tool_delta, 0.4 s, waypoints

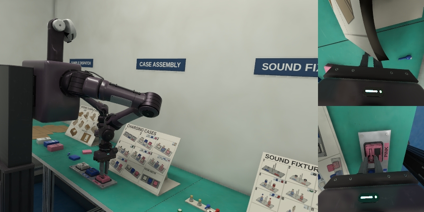R -250 504 1096, 0 100 0, -64 -1 -77, 18. L -402 532 1628, -1 100 0, 86 1 51, 13. Base. Camera 550, 1 12 99, 100 -8 0

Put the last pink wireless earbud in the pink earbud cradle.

R523497466500500500540 L469482454499500492498 B500500500
